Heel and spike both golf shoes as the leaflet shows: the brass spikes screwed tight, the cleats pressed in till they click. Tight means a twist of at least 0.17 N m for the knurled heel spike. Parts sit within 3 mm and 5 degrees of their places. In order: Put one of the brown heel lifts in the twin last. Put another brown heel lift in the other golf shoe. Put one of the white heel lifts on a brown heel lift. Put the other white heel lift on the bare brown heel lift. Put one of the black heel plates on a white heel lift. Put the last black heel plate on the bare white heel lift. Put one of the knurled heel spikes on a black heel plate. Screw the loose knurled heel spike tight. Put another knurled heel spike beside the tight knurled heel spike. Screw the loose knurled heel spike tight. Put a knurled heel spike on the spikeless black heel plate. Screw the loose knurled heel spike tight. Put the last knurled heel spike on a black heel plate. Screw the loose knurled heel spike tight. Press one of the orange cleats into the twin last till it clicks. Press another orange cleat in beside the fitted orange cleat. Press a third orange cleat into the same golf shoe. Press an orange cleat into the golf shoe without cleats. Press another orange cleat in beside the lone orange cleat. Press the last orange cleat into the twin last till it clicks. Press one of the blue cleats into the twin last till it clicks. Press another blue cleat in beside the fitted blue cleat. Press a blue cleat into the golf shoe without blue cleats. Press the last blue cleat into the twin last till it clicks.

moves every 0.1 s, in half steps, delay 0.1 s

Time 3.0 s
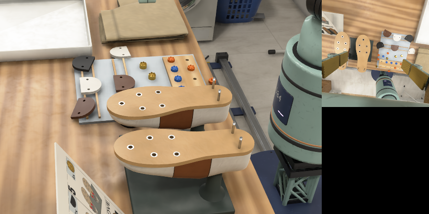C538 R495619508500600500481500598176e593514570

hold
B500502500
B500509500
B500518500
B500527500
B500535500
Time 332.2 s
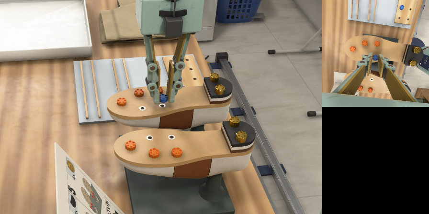C538 R510670483500600500598500519020e604514489

R500510500
R499512498
R500510500
R500510500
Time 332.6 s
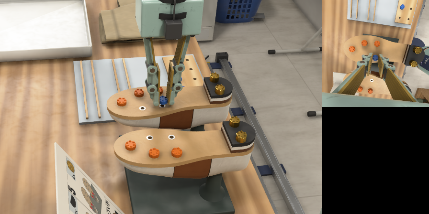C538 R510671483500600500598500519020e603514489

R500510500
R500512500
R500512500
R500512500
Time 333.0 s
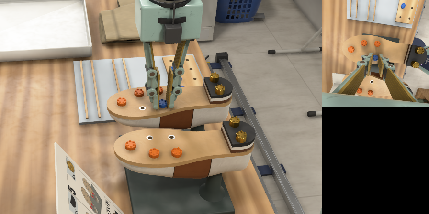C538 R510673483500600500598500519020e602515489

R500516500
R500520500
hold
hold
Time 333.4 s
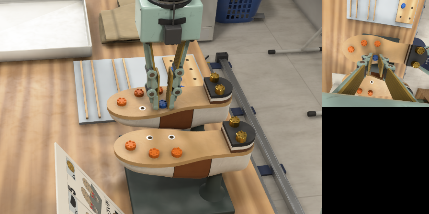C538 R510674483500600500598500519020e601515489

R501516502
R501512502
R501506502
R500502500
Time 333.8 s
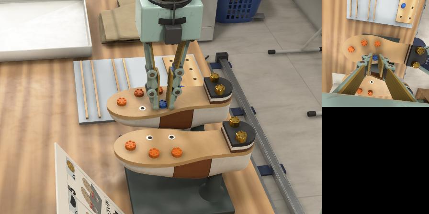C538 R510674483500600499598500519020e601515489

R501498502
R501494502
hold
hold
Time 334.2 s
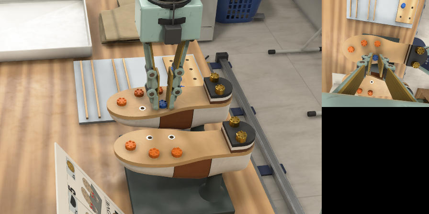C538 R510674483500600499598500519020e601515489

R500500500
hold
hold
hold
R500500500500500500513
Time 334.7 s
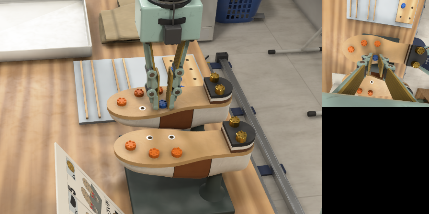C538 R510674483500600500598500519020e601515489

hold
hold
hold
hold
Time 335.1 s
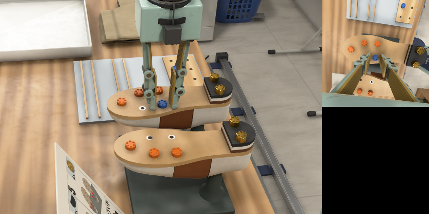C538 R510674483500600500598500519033e601515489

hold
R503470510
R506444526
R517446565
R523480600500500500500
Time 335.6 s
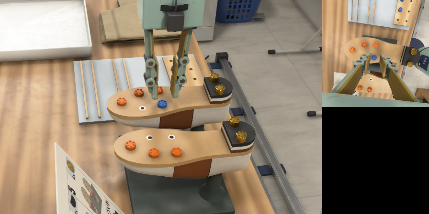C538 R511666487500600500598500519033e605514490

R528512623
R530532623
R527556616
R526570610
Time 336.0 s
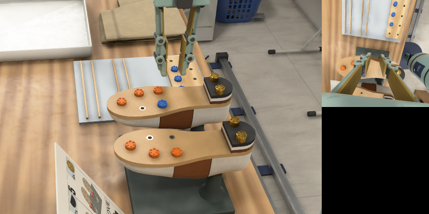C538 R516669511500600498598501519033e610512498

R523580605
R525582604
R525578599
R524574593
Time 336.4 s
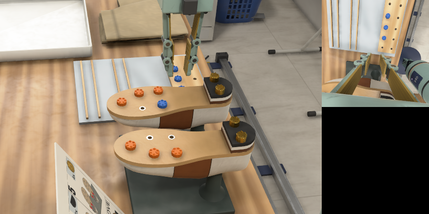C538 R521685532500600497598501519033e601516508

R520566580
R517558561
R511546539
R507538523
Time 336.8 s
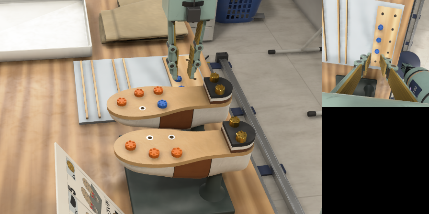C538 R525698547500600497598501519033e593521519

R503522510
hold
hold
R500514500
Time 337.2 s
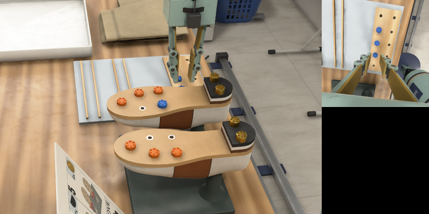C538 R525702549500600499598500519033e590523521

R500528500
R500534500
R500530500
R500524500
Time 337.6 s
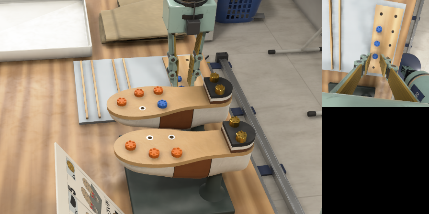C538 R525707549500600500598500519033e586524522

R500520500
R500510500
hold
R500502500
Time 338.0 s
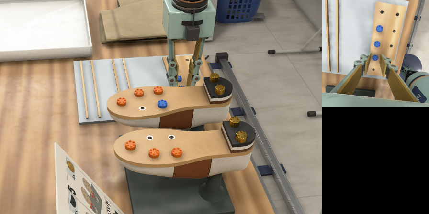C538 R525711549500600500598500519033e583526524

R500500500500500500477
hold
R500500500
hold
hold
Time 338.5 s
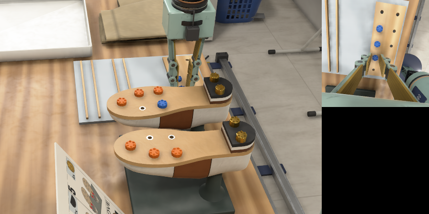C538 R525711549500600500598500519023e583526524

hold
hold
hold
R500472496500498500500
R496442488500496500500
